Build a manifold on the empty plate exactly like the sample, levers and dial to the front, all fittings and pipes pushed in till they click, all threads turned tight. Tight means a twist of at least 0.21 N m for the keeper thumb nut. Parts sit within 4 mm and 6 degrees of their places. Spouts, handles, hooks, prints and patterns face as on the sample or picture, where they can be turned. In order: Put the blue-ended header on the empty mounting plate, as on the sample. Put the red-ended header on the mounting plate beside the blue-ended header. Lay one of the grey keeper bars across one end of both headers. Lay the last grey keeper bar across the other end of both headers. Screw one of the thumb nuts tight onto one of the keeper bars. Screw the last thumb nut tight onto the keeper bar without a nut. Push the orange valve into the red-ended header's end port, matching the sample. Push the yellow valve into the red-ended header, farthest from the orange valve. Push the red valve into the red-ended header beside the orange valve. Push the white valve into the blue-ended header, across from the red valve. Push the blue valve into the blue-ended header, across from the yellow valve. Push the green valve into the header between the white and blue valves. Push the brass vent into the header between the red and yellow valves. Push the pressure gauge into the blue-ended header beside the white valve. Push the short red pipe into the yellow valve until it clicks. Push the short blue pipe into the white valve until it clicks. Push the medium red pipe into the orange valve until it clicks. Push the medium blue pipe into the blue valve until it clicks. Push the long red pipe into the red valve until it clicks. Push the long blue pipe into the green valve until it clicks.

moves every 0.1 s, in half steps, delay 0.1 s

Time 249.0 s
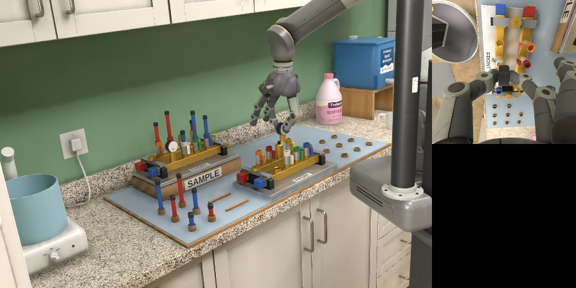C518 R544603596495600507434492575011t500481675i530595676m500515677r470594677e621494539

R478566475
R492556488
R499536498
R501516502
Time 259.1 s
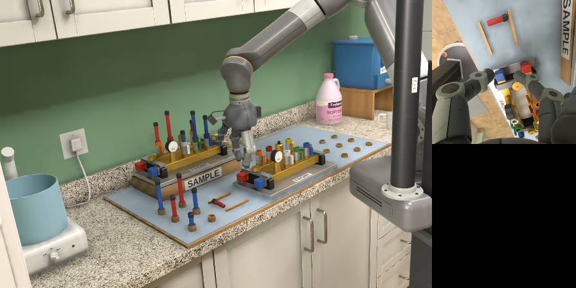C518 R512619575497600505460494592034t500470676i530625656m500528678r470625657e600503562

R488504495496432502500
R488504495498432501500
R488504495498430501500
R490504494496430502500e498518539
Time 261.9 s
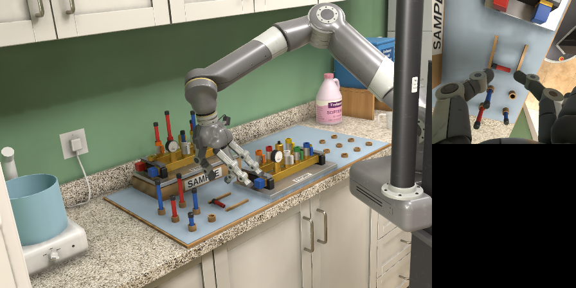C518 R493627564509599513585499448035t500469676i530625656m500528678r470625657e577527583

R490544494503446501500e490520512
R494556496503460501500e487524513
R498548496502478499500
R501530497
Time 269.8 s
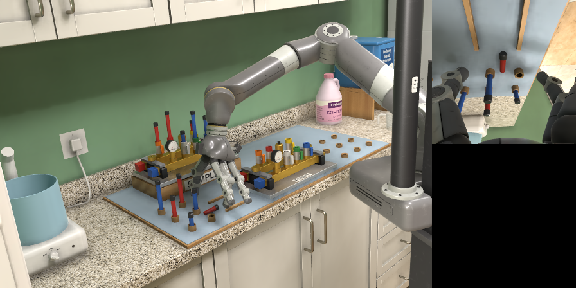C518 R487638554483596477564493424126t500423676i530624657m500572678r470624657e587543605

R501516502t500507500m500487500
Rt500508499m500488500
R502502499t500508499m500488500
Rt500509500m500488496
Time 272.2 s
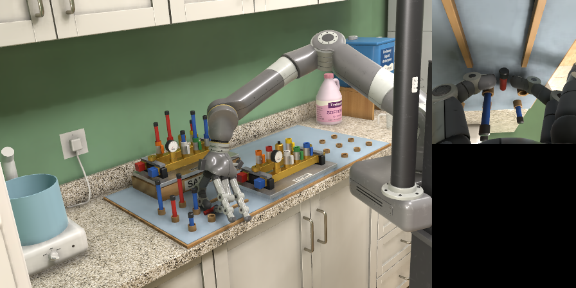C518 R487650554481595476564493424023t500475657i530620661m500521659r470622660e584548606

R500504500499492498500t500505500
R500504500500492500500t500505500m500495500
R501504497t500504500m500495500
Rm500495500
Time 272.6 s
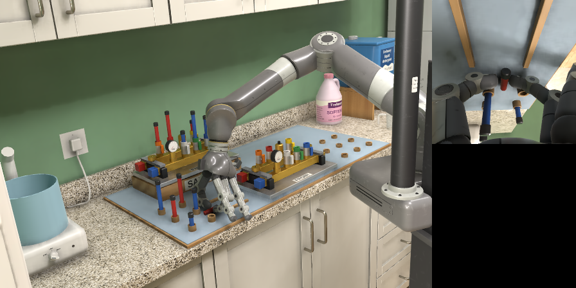C518 R486650554483595475567493426017t500478658i530619662m500518660r470622660e584549607

Rt500503500m500498500
Rt500504500m500501500
hold
R502500499t500504500
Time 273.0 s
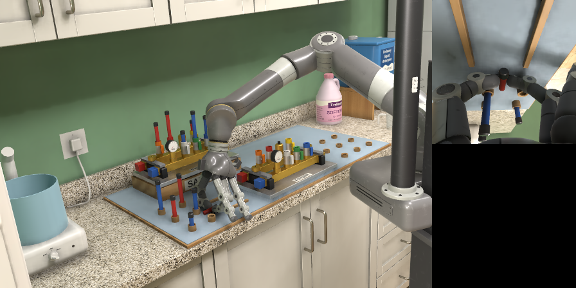C518 R486650554483595475568493427010t500481658i530619662m500514660r470622660e584549606

R502492499t500500499m500496498
R502480499t500503498i500502498m500490496r500499500
R503470501t500505496i500498502m500487493r500495504
R503466501t500503498i500494504m500494497r500492506
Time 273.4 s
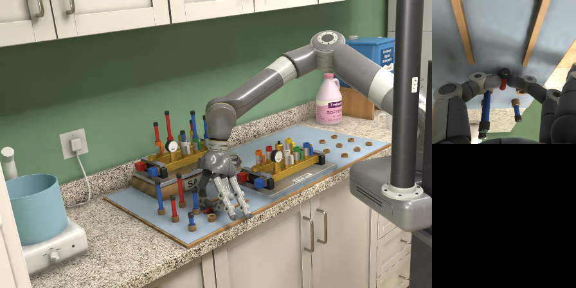C518 R487648554483595475568493427007t500483657i530619662m500513659r470621660e584548606

R503468501i500494505m500495498r500493505
R501478502t500503499i500494504r500496503
R501490502i500492505r500499500
Rt500504498r500501499
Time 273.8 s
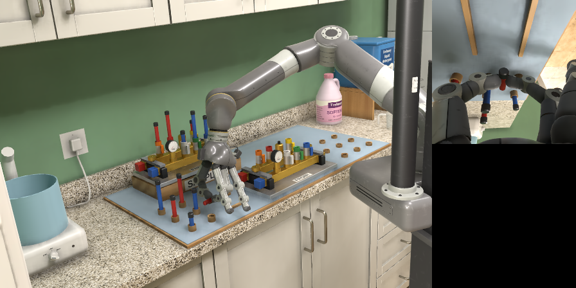C518 R487642554483595475568493427006t500483657i530612667m500512659r470608670e586545606

Ri500493504
Ri500493504r500503498
R500492500500502500500
R503480501i500495502e506494499
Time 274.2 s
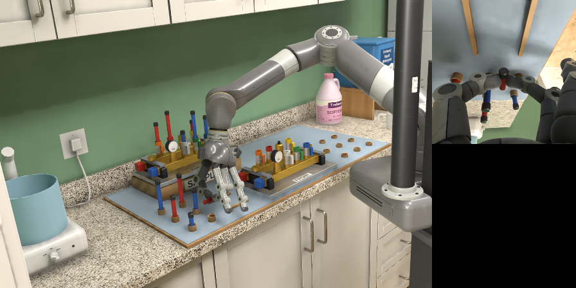C518 R487642554483595475568493427006t500483657i530604672m500512659r470604673e586545606

R510464511504512496500e512476492
R521454523510526488500i500497501
R533454535513540482500i500496501m500494498
R543466545514552475500t500505498m500492497
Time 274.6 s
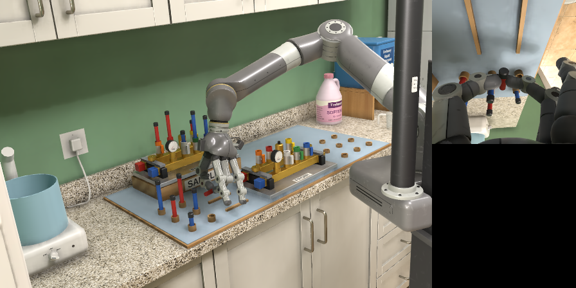C518 R489636556484596478562493422006t500483657i530598675m500512659r470605673e589539603

R545474553514560470500t500506497i500498501m500491496
R546476555511562468500t500507497m500490495
R547476557508560467500t500508496m500489494
R548476559504560464500t500509495m500487493e492490484
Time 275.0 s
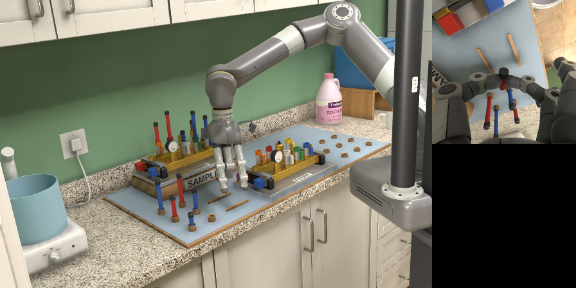C518 R499628568499600493519493402005t500484657i530595676m500512660r470605672e591527595

R546476560500562464500
R546478560495562464500t500509495m500486493
R547478561492560466500
R547480561488560468500
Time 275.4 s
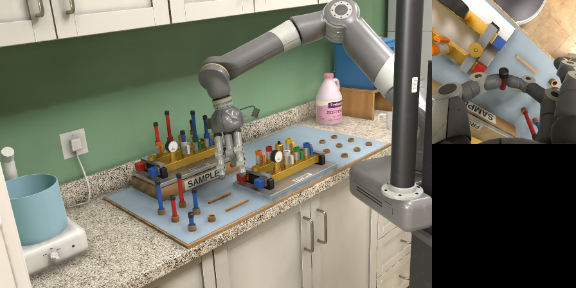C518 R509623579518598490477494403005t500484658i530595676m500512660r470605672e591526593

R548480563485562470500
R550480562481560471500
R552478563476560474500e527530540
R552480563475560477500e539530545
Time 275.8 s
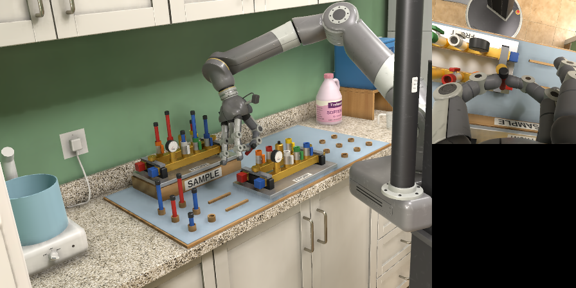C518 R520618592530590469435495424005t500484658i530595676m500512660r470605672e593529597

R552480563472560480500
R554480562469560484500t500508495m500488493r500503498
R556480561469560487500t500509495m500487493
R556480561469560491500m500486492
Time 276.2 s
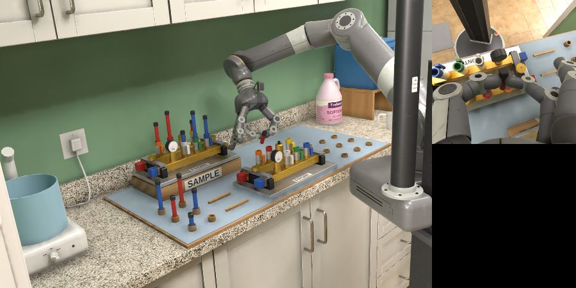C518 R532612607519574436405497468005t500484658i530595676m500512660r470605672e603535607

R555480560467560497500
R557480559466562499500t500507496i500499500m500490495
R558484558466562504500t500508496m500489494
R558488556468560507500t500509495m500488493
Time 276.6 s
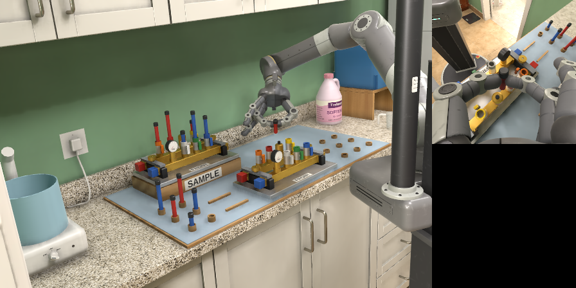C518 R544608620487555418401498515005t500484658i530594676m500512660r470605672e621538613

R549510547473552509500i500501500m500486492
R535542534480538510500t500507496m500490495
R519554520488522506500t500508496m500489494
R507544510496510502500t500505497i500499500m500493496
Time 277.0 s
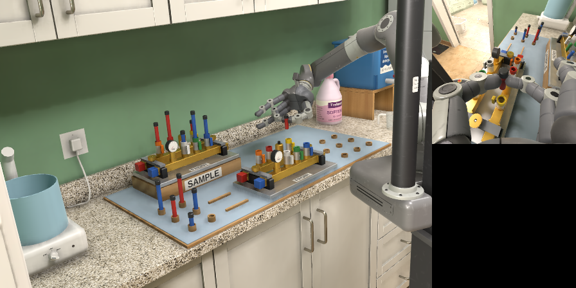C518 R553610630452537420414499551005t500484658i530595676m500512660r470605672e640540614

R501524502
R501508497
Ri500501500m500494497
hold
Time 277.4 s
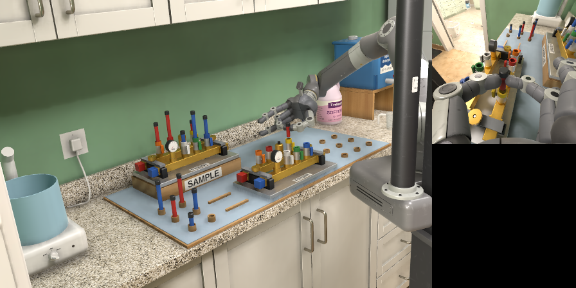C518 R554616631448535422417499555005t500484658i530593676m500512661r470605672e641543616

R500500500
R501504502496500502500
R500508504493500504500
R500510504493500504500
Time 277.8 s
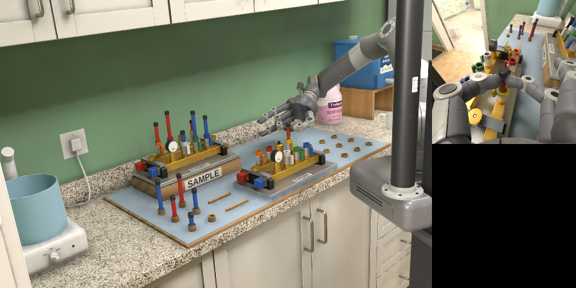C518 R554616631448534422417499555005t500484658i530595676m500512661r470605672e641544616

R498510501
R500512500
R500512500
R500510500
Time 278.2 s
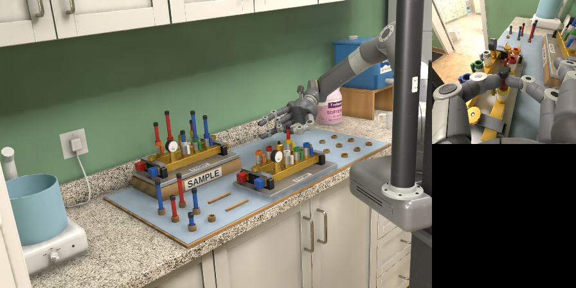C518 R554619632447531421417500555005t500484658i530595676m500512661r470605672e641548618

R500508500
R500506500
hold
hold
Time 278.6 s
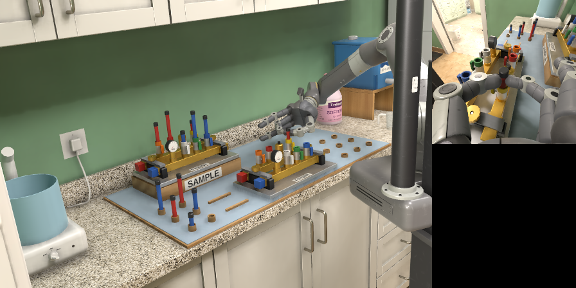C518 R554621632447531421417499555005t500484658i530595676m500512661r470605672e641549619

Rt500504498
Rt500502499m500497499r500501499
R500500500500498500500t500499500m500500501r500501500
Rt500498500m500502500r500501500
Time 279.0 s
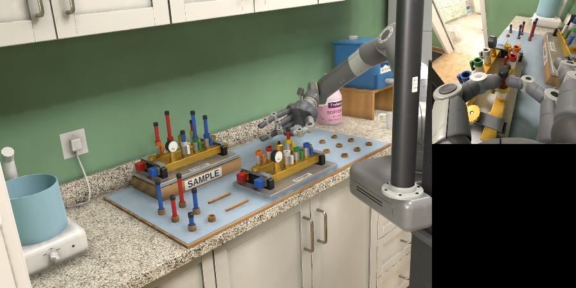C518 R554621632447531421417500555005t500484658i530595676m500512661r470604673e641549619

Rt500497500m500503500
Rt500496500m500504499
Rt500492500i500510495m500509500r500506496
Ri500519490m500509499r500508495
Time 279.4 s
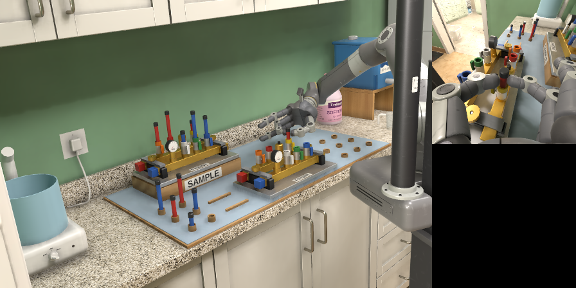C518 R554621632448531420416500554011t500481658i530595676m500515661r470604673e641549619

Ri500520489r500514490
Ri500515490r500509493
Ri500511491m500501500r500506496
R502498499i500509492r500507494
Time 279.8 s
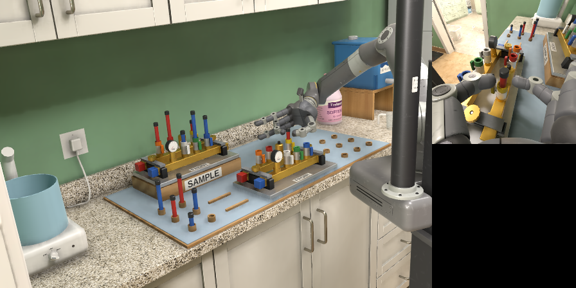C518 R554621632448531420416500554026t500475658i530616664m500524660r470616664e641549619

R502486499i500505496r500508493
R500470500502502499500i500505496r500505496
R500446500510504493500r500505496
R501428497522508486500r500504497
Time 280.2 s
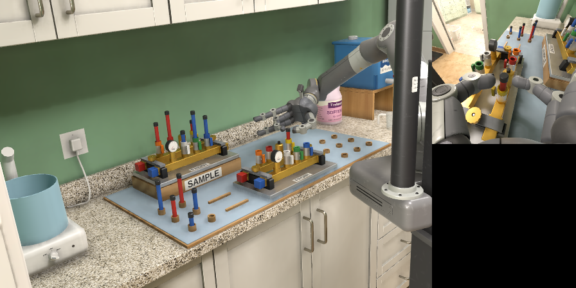C518 R554616632448532421417500555027t500474658i530623659m500524660r470622660e641547618

R500436496539512476500e510392423
R500456496553514467500e519392410
R501476497553516464500e514404408
R500488496550516466500e497414410
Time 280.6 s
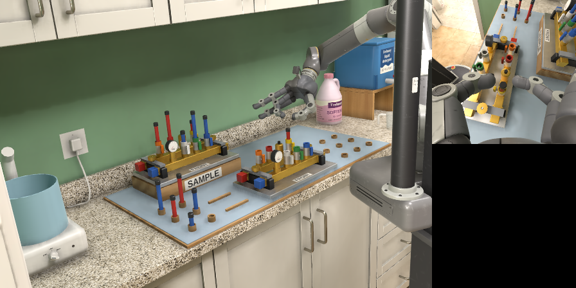C518 R555606631450560437421498561027t500474658i530623659m500524660r470624657e643525602

R498494496547516465500e471418403
R498494496548516462500
R496494493549516459500
R496496493550516457500
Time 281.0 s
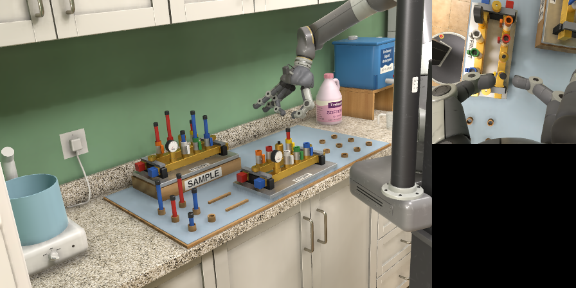C518 R555605631468591475429494571027t500474658i530623659m500524660r470625657e638507581

R496498496547514460500
R496502497535510471500
R499506498518506482500
R501506502507502492500
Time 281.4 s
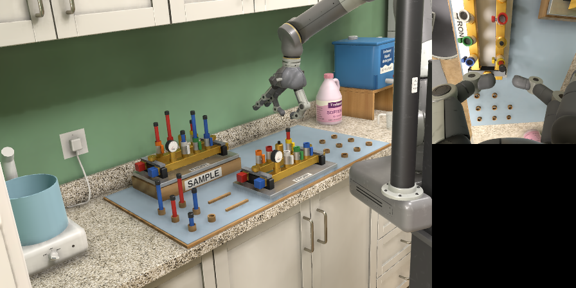C518 R554605631491599505435490575027t500474658i530623659m500524660r470625657e626499563

hold
hold
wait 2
Rt500499501m500501501
Rt500488511m500512510
